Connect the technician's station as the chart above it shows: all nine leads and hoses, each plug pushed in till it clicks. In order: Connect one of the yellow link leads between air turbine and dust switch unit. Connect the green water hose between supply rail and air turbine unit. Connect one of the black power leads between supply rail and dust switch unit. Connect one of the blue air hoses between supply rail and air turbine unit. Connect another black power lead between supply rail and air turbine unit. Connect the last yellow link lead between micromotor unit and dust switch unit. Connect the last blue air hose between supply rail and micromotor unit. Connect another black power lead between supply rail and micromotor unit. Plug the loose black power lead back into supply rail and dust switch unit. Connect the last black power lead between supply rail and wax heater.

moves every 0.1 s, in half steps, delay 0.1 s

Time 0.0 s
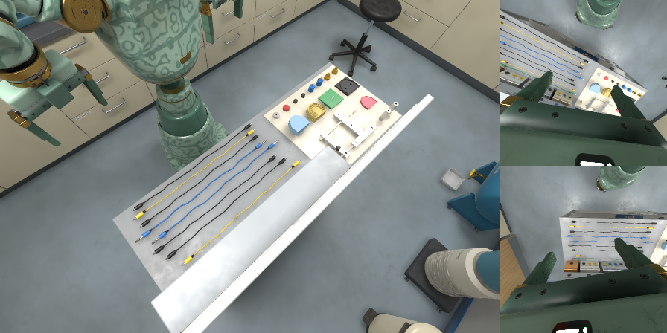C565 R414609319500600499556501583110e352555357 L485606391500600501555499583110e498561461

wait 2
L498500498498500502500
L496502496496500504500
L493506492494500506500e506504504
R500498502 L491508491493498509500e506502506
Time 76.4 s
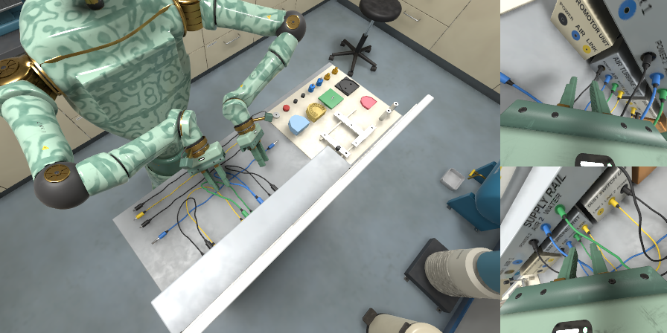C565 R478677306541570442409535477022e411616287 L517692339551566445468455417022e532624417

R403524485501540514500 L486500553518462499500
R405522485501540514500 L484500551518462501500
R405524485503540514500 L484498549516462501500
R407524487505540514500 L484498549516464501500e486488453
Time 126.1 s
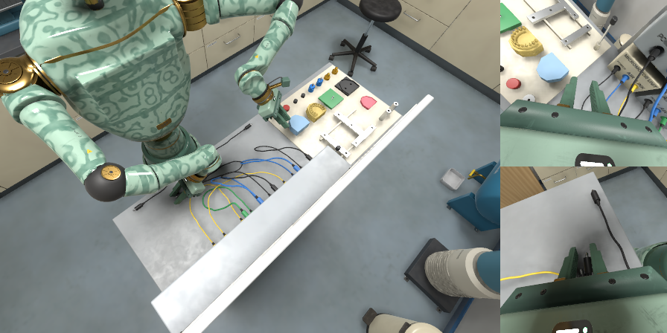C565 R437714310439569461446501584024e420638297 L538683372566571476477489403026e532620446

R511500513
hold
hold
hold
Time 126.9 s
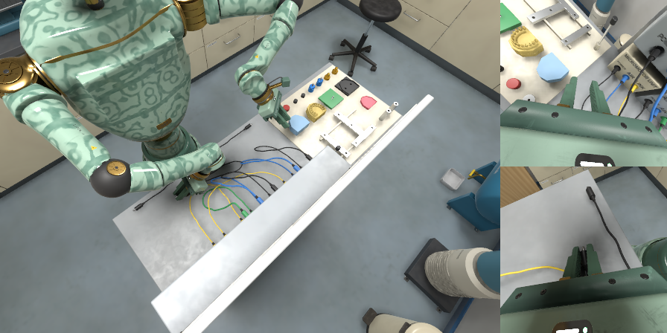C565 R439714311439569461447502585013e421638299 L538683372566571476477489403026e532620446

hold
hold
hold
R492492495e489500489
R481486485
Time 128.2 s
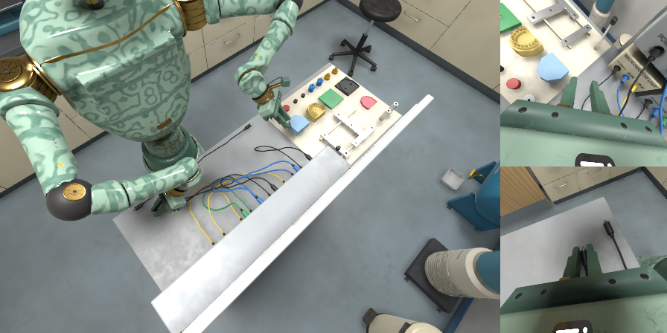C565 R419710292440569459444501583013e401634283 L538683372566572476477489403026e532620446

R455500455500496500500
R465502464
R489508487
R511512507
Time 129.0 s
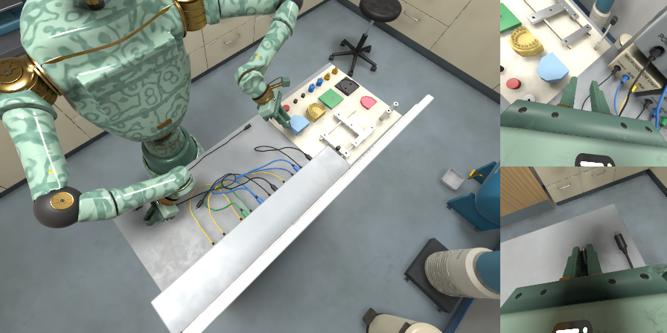C565 R418714289440568458442501582013e398637282 L538683372566572476477489403026e532620446

hold
hold
hold
R511500511
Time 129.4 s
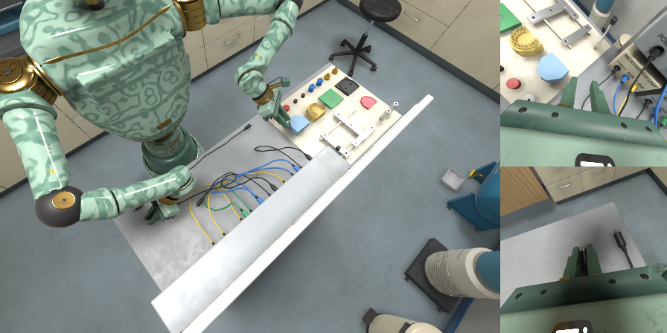C565 R418714289441568458442501582013e399637282 L538683372566571476477489403026e532620446

R522500520500500498500
R532500528
R532500528502500498513
R524500520
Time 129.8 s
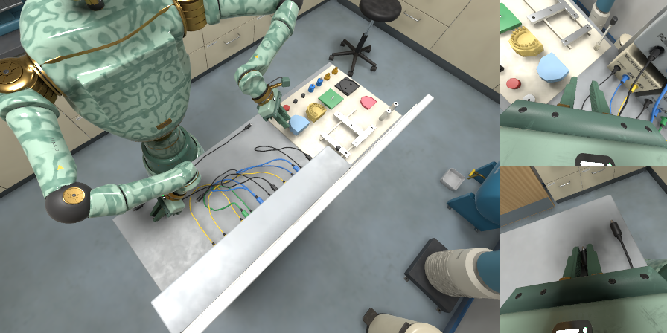C565 R424714294441569458442501582026e405637285 L538683372566572476477489403026e532620446

R511500511
R504500506e500508504
hold
R504500504
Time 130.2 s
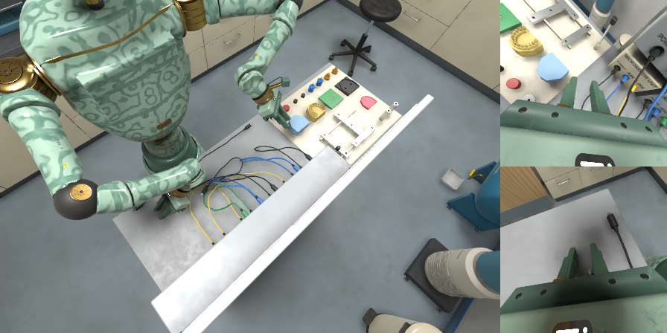C565 R425714295441569458443501582026e406638286 L538682372566571476477489403026e532620446

R511500507
R513498511
R511498509
hold
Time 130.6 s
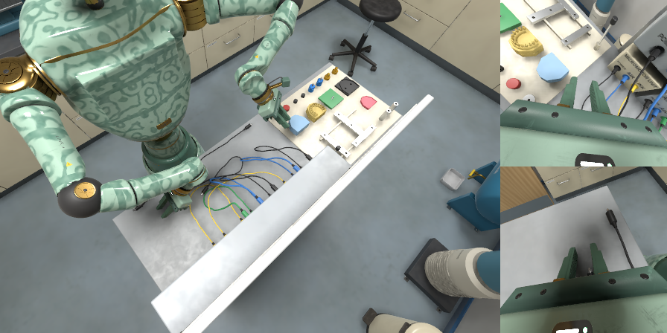C565 R428714297441569458442501582026e408638288 L538683372566572476477489403026e532620446

hold
hold
R509498509498488500500
R519496519498476500500
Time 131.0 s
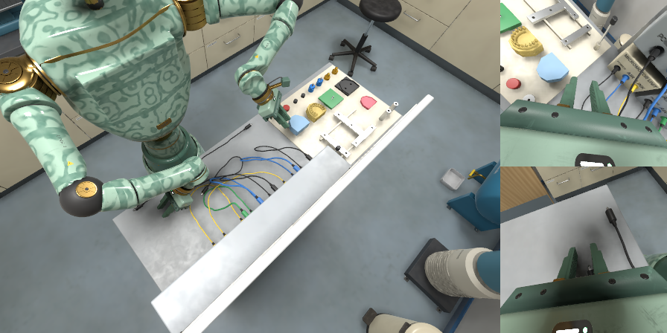C565 R429714298443569456440501580026e409638288 L538683372566571476477489403026e532620446

R526496528498478500500
R528498530500486500497
R528502528
R524502524
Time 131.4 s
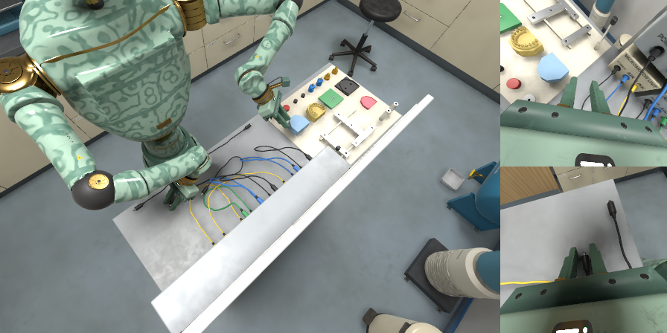C565 R434714303448569450431501573023e415638293 L538683372566571476477489403026e532620446

R515502517
R509502509
hold
hold
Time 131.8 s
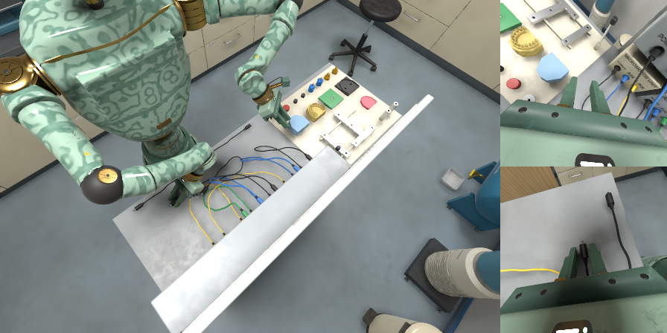C565 R437714305448569450432501573023e417639295 L538683372566571476477489403026e532620446

hold
hold
R498498500500500500477
hold
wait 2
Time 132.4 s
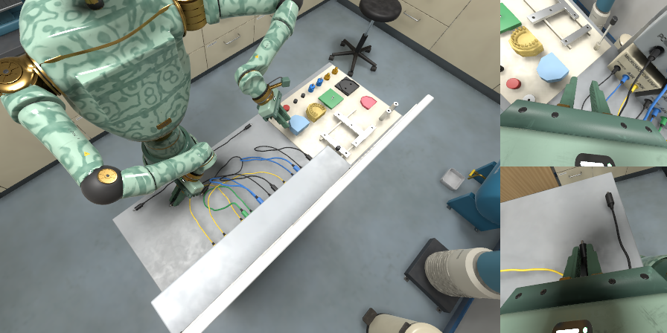C565 R437714305448569450432501573012e417639295 L538683372566571476477489403026e532620446

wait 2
R494494498
R488486495
R475474488498502500500
R461462483498504502500e478468472
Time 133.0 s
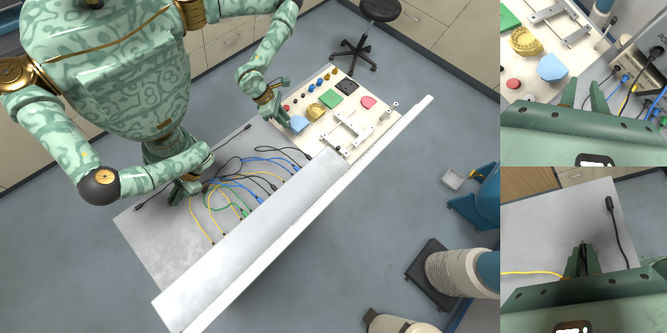C565 R434711304448569450432501573012e416636293 L538683372566571476477489403026e532620446

R446452480496506504500
R436446479496508506500
R430442477495512508500
R428440477495514508500
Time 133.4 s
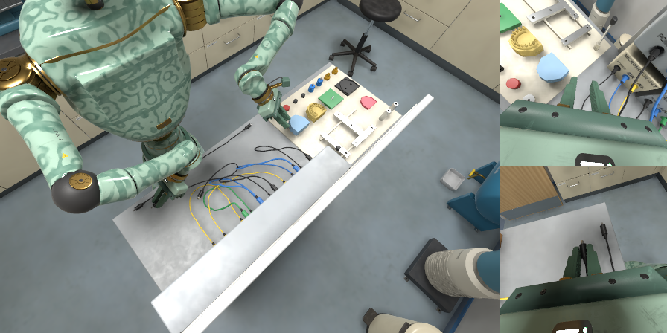C565 R422701300443566451435501576012e409625286 L538683372566571476477489403026e532620446

R428440477493512509500e462440473
R428442475495512508500
R436454477497510508500
R444462476496508506500
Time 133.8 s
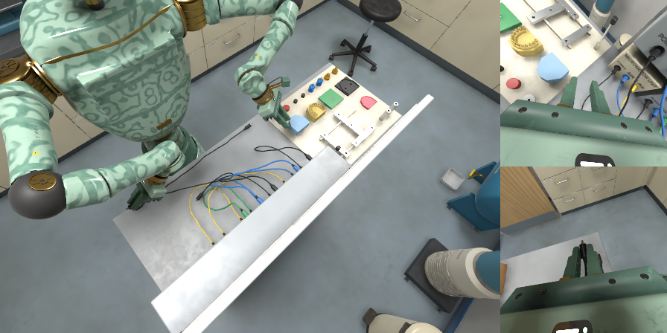C565 R408689296437562454442501581012e400614281 L538683372566571476477489403026e532620446

R452472473496506504500
R454476473
R456478473498504502500e451486484
R456478473498504502500
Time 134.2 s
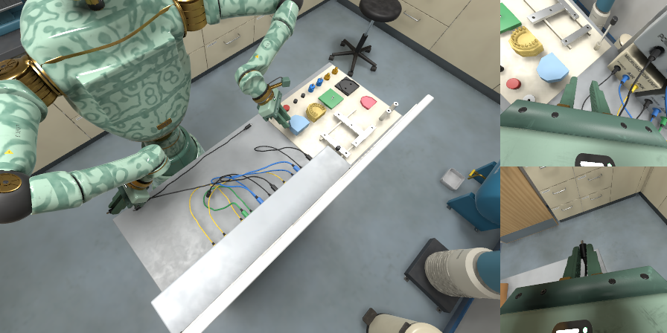C565 R399684290434560455444501583012e391608277 L538683372566572476477489403026e532620446

R458480473498504502500
R458480473498502502500
R458480473498504502500
R460480475
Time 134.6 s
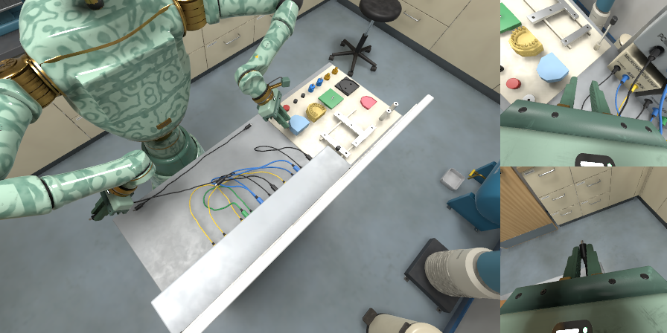C565 R390680285433560456446502584012e380605275 L538683372566572476477489403026e532620446

R460480475498502502500
R464480477498502502500
R473484484
R483490491500502502500e474502498
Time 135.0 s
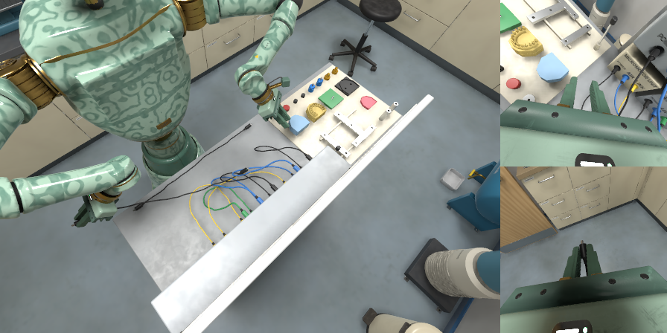C565 R383676280432559457448502585012e370602274 L538683372566571476477489403026e532620446

R492496495e488504499 Le500500498
hold
hold
hold
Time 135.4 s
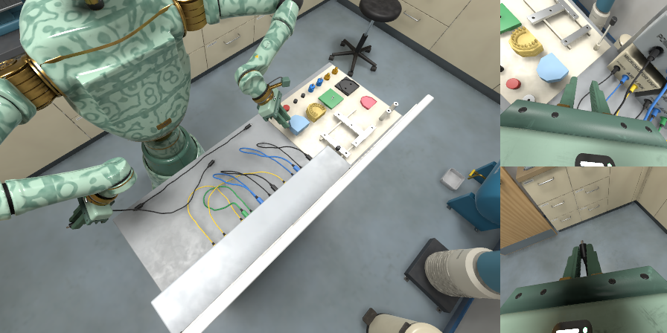C565 R381676280431558457448501586012e369602274 L538683372566571476477489403026e532620446

hold
hold
hold
hold
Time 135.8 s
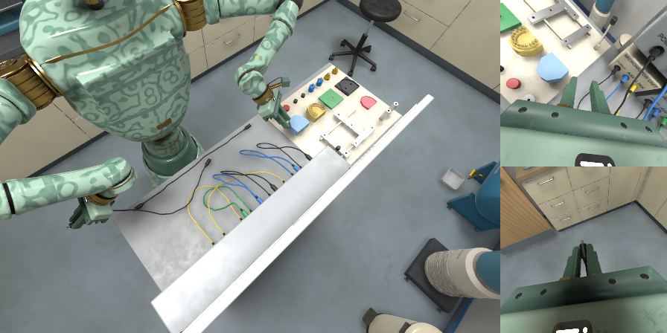C565 R382676280431558457448501586012e369602274 L538683372566571476477489403026e532620446

hold
hold
hold
hold
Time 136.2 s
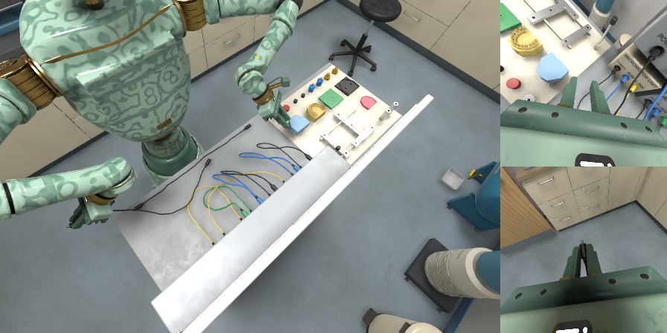C565 R382676280431558457448501586012e369602274 L538683372566571476477489403026e532620446

R498502500 L486500495500494500500
R498506498502500498500 L471500486500488502500
R496512494504498494500 L450502474502478502500
R495518492503498492500 L431504465504468504500e503484357
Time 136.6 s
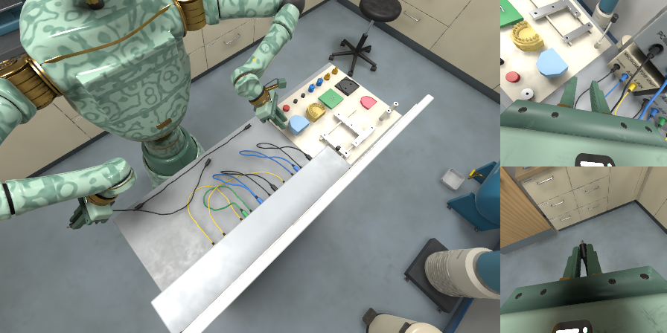C565 R381677279432560458448501585012e367604274 L533683369567572482486489402026e534619436

R493522492503498492500 L417508460504464504500e488476332
R495524492505498492500 L411508458504462504500e469468330
R496522494505498492500 L409512461502460504500
R496522494505498492500 L407512463502460506500
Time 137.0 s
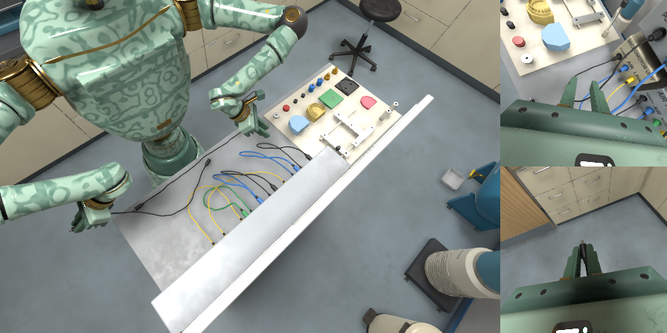C565 R380682277436565459447501585012e360609273 L515685361567575502513492401026e528614402

R493522492505498492500 L407512465502460506500
R495524492505498492500 L407512465502460506500
R496524494505498492500 L407514465500460506500
R496522494505498490500 L407514463501460508500e430504423
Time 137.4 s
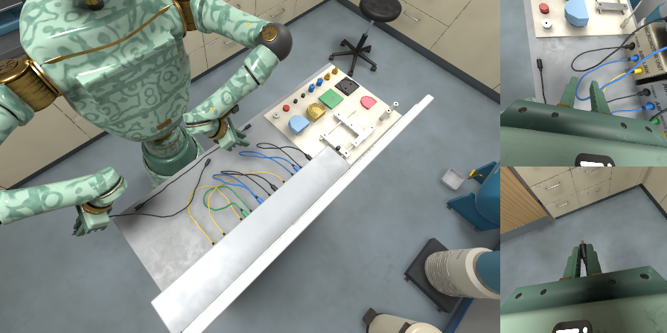C565 R379687276440570461446501584012e354614273 L496688354560577522541494409026e513609378

R495522492505498490500 L411520462501460508500e433516435
R496522494505498492500 L411528462499460508500e433526441
R496522494505498492500 L409538463498460506500e434536447
R495522492505498492500 L411546462498462506500
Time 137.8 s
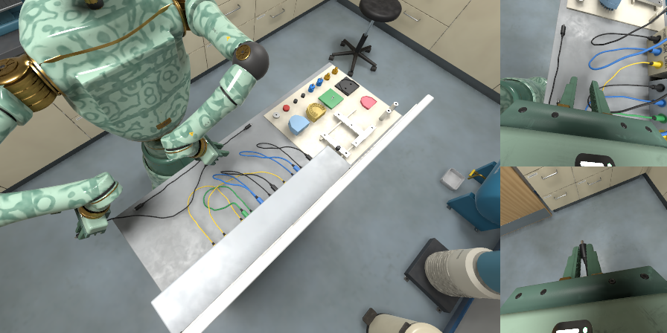C565 R378692274446575463445501584012e347619274 L477694346548579538566497425026e498614365

R494520494505498492500 L415556464498464506500
R496518494506498494500 L423558468496468506500e446566474
R498514496504498494500 L442546476496476504500e465564489
R500508498 L465532487496486504500e482544495
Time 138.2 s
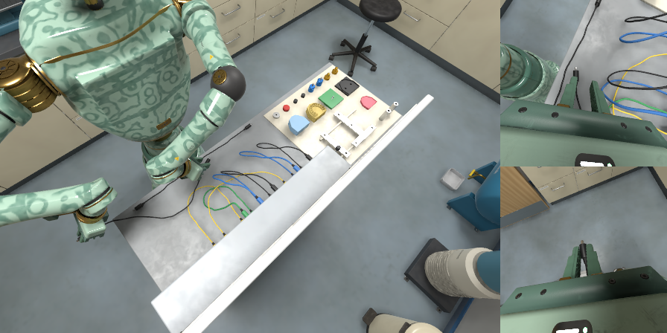C565 R377696273450579465444501583012e342622276 L461704339535581548582499442026e486626359

R500502500 L486516495498494502500e494522500
Le500508500
L502500500
hold
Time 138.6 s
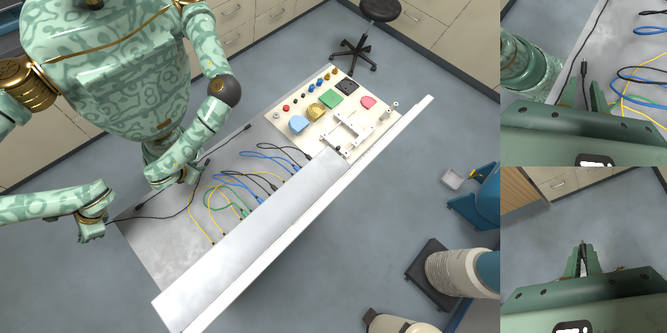C565 R377696273450579465444501583012e341623276 L459706338533581548583499444026e485629359

hold
hold
hold
L509506515508492495500e502512504
L516514531515484491500e502526506
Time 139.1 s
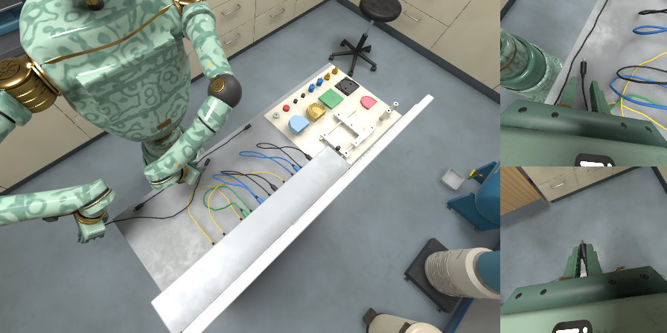C565 R377696273450579465444501583012e341623276 L460707339533580550584499446026e485630359

L521522539519480489500e503536508
L521524537519482491500e503538510
L516524527514490495500e501532508
L507522518506496498500e501524508
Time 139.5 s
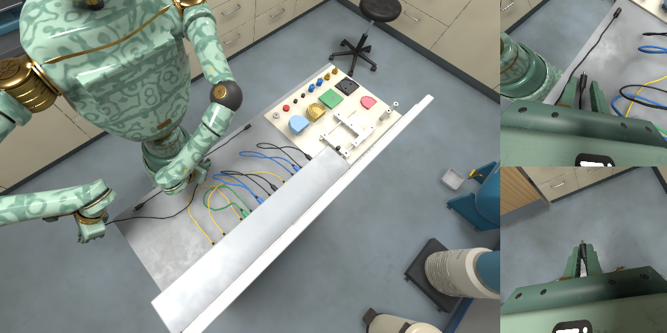C565 R377696273450579465444501583012e341623276 L464712346531571564590500456026e486637361

L503516508
hold
L500502500
hold
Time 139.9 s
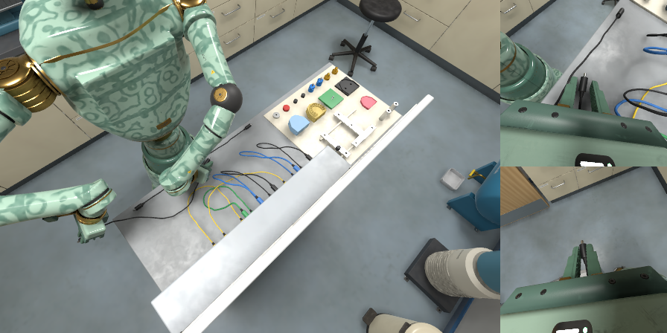C565 R377696273450579465444501583012e342623276 L464714347531570564590500457026e486639361

L500500502500500500475
hold
hold
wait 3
L498488498
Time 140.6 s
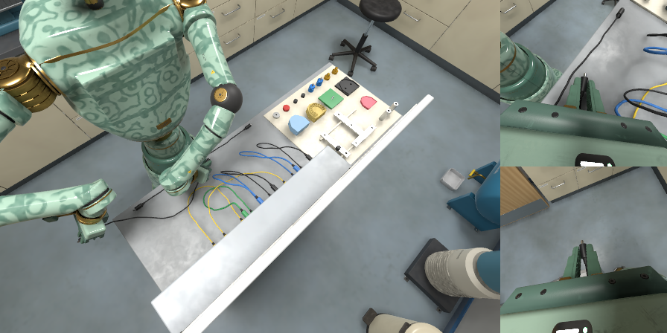C565 R377696273450579465444501583012e342623276 L464714347531570564590500457013e486639361

L495476492
R502500500500498500500 L493460486498504500500
R504500496498494498500 L495448480498508498500
R511498489496484498500 L506444475498516494500
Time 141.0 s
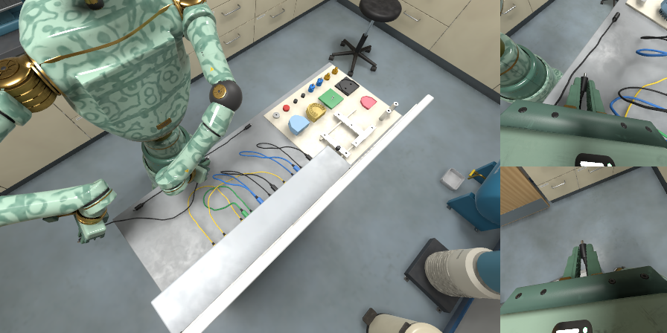C565 R378696272451579464442502582012e341623276 L463707345533571562589499454013e485633360

R521496482494474496500 L520448472497526492500
R529498480492468497500 L528454472495534490500
R532498478490466495500 L532458470493536490500
R534498477492466495500 L532462468493538490500
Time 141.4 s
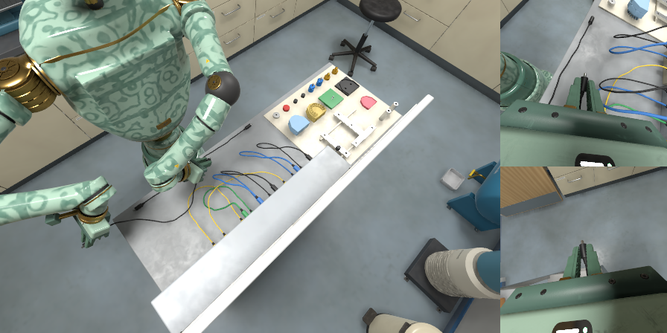C565 R383696268462578450427507568012e341624276 L469697339550570551577492436013e484625358

R537498479492466495500 L530466466491538491500
R539500483492466495500 L525470464491538491500e510488503
R543500485491464493500 L523472462489538491500e514498505
R545500487493464492500 L519474460489538493500e515498507
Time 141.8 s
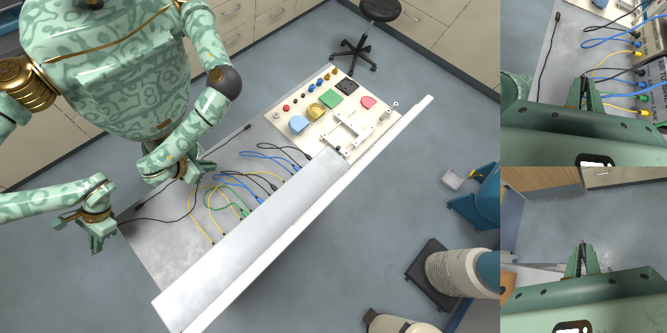C565 R391696264478576438413514547012e340627277 L474690331565569530556483419013e486622359

R549500490493466492500 L515476457489538493500
R554498494495468492500 L511480457489538493500e510496505
R556498496495466492500 L507484455488538495500e512500505
R560494498495466492500 L502484452488538497500
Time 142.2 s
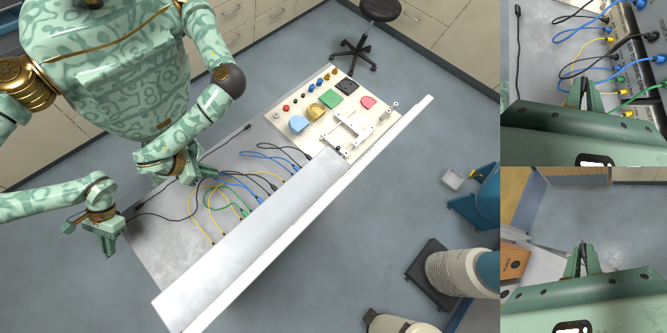C565 R402696261497574433405519525013e341628277 L477686322573568506531474408013e489621360

R562492499496466494500 L500484450488538497500
R564492503496468494500 L498484450486538497500e519518511
R566490503497468492500 L496484450486538497500e521516512
R567490505497468492500 L494484448488538499500e521528514
